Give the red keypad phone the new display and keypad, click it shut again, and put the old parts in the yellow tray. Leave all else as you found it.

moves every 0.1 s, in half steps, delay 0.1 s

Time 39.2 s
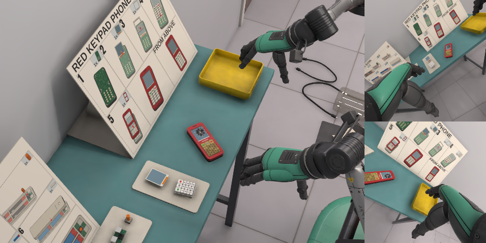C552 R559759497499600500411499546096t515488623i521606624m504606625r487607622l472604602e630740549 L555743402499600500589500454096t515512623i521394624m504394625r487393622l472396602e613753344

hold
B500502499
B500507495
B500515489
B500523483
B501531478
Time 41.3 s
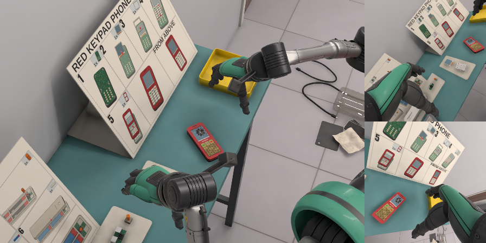C552 R534759475500600501437499577096t515488623i521606624m504606625r487607622l472604602e621740495 L493743389500600500563500422096t515512623i521394624m504394625r487393622l472396602e523753313

B500525482
B500517488
B500510494
hold
hold
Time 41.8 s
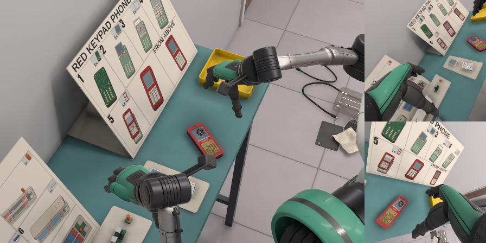C552 R532759474500600501440499580096t515488623i521606624m504606625r487607622l472604602e619740490 L487743390500600500560500420096t515512623i521394624m504394625r487393622l472396602e514753312

hold
hold
hold
hold
Li499500500m500508500r500503501
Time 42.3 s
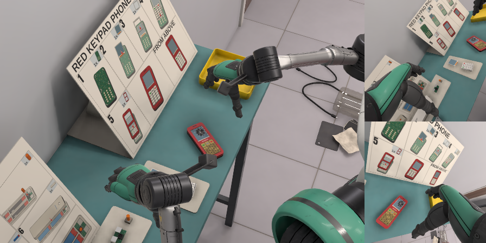C552 R532759474500600501440499580096t515488623i521606624m504606625r487607622l472604602e619740490 L487743390500600500560500420096t515512623i521394624m504394625r487393622l472396602e515753312

Li497500500m500530494r500525500l501510505
Li495500500m501553474r501555484l504540505
Li495500500m502551453r502559458l507562483
Lm502530457r502537446l506551456
Lm501509476r501512463l503524456
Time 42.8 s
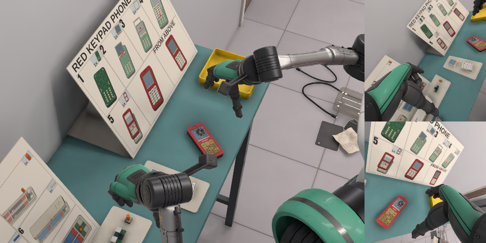C552 R532759474500600501440499580096t515488623i521606624m504606625r487607622l472604602e619740490 L487743390500600500560500420072t515512623i515395624m506455582r489459582l478459587e515753312

Lm500501492r501501485l500502474
Lm500500498r501500496l500500494
Ll501500498
Lr500500499l501500498
Le498506504
Le493516517
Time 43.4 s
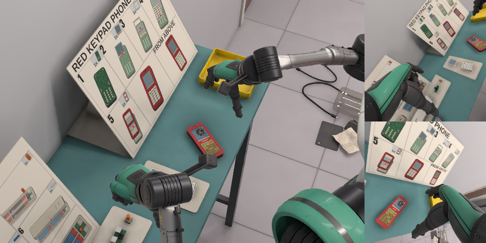C552 R532759474500600501440499580096t515488623i521606624m504606625r487607622l472604602e619740490 L487743390499600500560500420072t515512623i515395624m506456574r490460566l479462561e515753312

Le490524527
Le488528531
L500500498e488528535
L500500498e488530537
Le490526537
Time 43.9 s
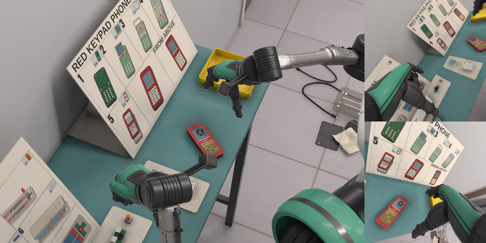C552 R532759474500600501440499580096t515488623i521606624m504606625r487607622l472604602e619740490 L487743390500600500560501420072t515512623i515395624m506456574r490460566l479461560e512761320

hold
hold
hold
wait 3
Rt505503501i500503499m500501500
Rt534524501i501513494m500508499r500503499
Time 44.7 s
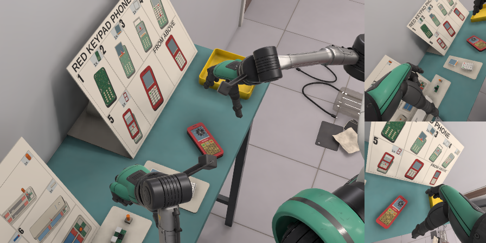C552 R532759474500600501440499580096t515488623i521606624m504606625r487607622l472604602e619740490 L487743390500600500560500420072t515512623i515395624m506456574r490460566l479461560e511762323

Rt557554489i503522488m500522495r499512496l498504497
Rt553580469i505531477m500535486r497525488l494507495
Rt515588454m500531484r496527484l491513489
Rt484566462m501520487r497519486l490516486
Rt477535480i501507493m501510491r498510492l494511489
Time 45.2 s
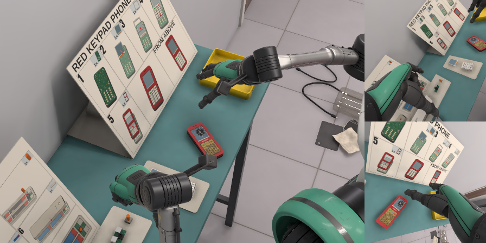C552 R532759474500600501440499580043t577582586i526636605m504644611r484634608l465612597e619740490 L487743390500600500560500420072t515512623i515395624m506456574r490460566l479461560e511762323

Rt487510496i499501499m500504496l497505494
Rt496494506i494480515m499479513r500493506l499501499
Rt494479512i491445527m499428516r502453519l501480511
Rt484466511i492421520m501401483r505412499l509441508
Rt472457501i498431506m503423453r506415461l515424480
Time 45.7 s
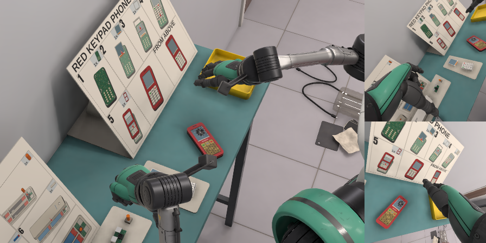C552 R532759474500600501440499580000t554589586i518604625m503599625r484610619l462606599e619740490 L487743390500600500560500420072t515512623i515395624m506456574r490460566l479461560e511762323

Rt473463494i502458496r505450450l513446458
Rt481476494i501484496r502487467l509480462
Ri500495498m500499494
Ri500498499r500500494l501500495
Rt497498498i500498500m500500499r500500495
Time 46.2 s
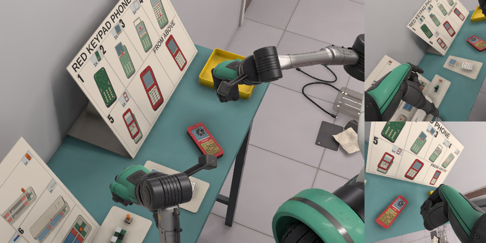C552 R532759474500600501440499580000t524546582i517547624m506544575r490540571l478538561e619740490 L487743390500600500560500420072t515512623i515395624m506456574r490460566l479461560e511762323

hold
hold
Ri500502501
hold
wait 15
R499520488510506505500e500496502 L501516516500512500500t500495502i500511502
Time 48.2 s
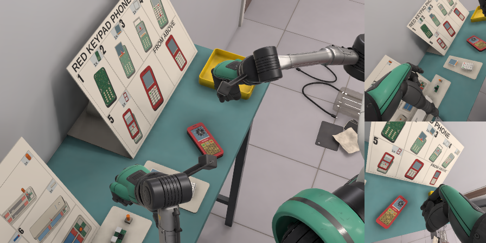C552 R532759474500600501440499580000t521545580i517548625m506544574r490540566l478538560e619740490 L487743390500600500560500420072t515512623i515395624m506456574r490460566l479461560e511762323

R500538472521510513500e498490502 L502532534500524500500t500489502i500517500e509500485
R499548456529512518500e490480497 L501546548500534500500t500489501i500516496e512490473
R498542446531512518500e473466488 L501548550500536500500t500489499i500512489e510488475
R498530436531514518500e452454475 L504552552500538500500t500491495i500505492e505496490
R495522432531514518500e437456460 L504552552502540500500t500490489i500503492
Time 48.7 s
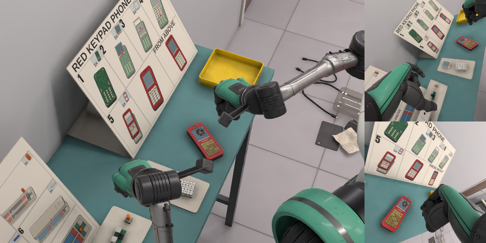C552 R531767467490598519447479582000t521545580i517548625m506544574r490540566l478538560e617736489 L488751398500600500542500409049t515500625i515415620m506456574r490460566l479461560e513761319

R492528442531514520500e435488452 L506550556502540500500t500490488i500501498
R489542459529514518500e441516452 L510546555502538500500t501489499i501508497m500500499r500500499l500499499e489496515
R489548479521512513500e459528463 L516540559500538500500t499501501i500502497m500501500r499500500e481488517
R489542493515506507500 L520534563502538500500t500500495m500500501r499500500
R494526500506502504500 L524530564502540500500t499494495i500504500m500500499r500500499
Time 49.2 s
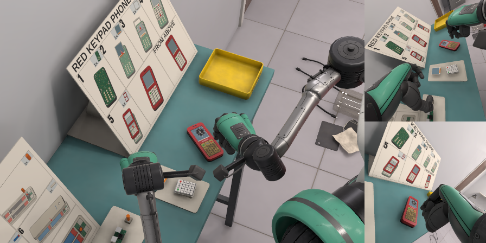C552 R528776456479587545463450578000t521544580i517548625m506544574r490540566l478538560e602734478 L490764414500600499506499400032t516487617i516422611m506457574r490460566l479460559e509757322

L528526564502538500500t500501497i500499499m500499500r501500500l500501501
R502500502 L530520562502538500500t500499500i501502499l500501500e466460532
R502500500 L530518560502538500500t500494499i501506497m500500498r500500498l500500498e471492550
L532516562502538498500t500500499i500499500m500501500r499500500l501500500
L536512564502538498500t500503497i499496500m500500501r500500501l500500501
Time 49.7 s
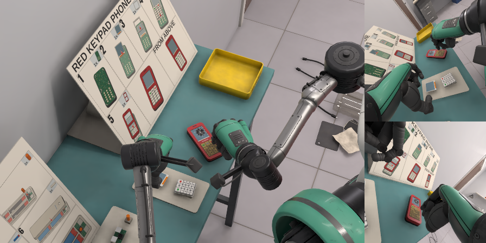C552 R528779456478586547464448578000t521544580i517548625m506544574r490540566l478538560e602735477 L498770429500600499472499404025t515481611i516426609m506456573r490460565l478461558e501752333

L540510563502538500500
L540508563502538500500
L542506561500538500500
L542506561500538500500e496512584
L540508559500538500500e499504580
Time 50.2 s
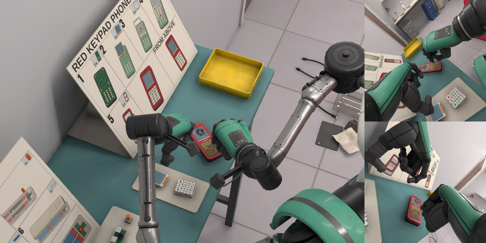C552 R528779456478586547463448578000t521544580i517548625m506544574r490540566l478538560e602735477 L507772444500600500444500417033t515486609i515421610m506456575r490460566l478461560e499760351

L540510559502538500500
L540512559502540500500
L540516559500538500500
L536526554500530500500
L531536546500522500500
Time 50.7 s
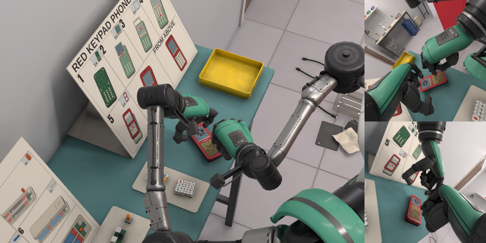C552 R528779456478586547463448578000t521544580i517548625m506544574r490540566l478538560e602735477 L518776461500600499418500443033t515486609i515420610m506456575r490460566l478461560e502761376

L520542527502512500500
L507538510
L500526498
L500510498500500500500
hold
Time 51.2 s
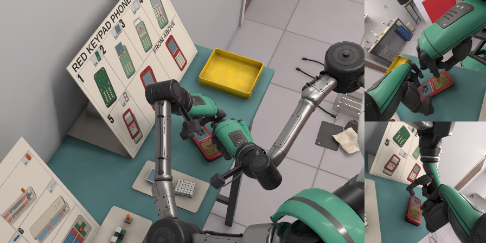C552 R528779456478586547463449578000t521544580i517548625m506544574r490540566l478538560e602735477 L521784466500600500414500450033t515486609i515420610m506456575r490460566l478461560e504764379

hold
hold
R490502507500502500500 L500510502500502500500
R483504511500504500500 L500522502502504500500
R485508509500504500500 L500528502
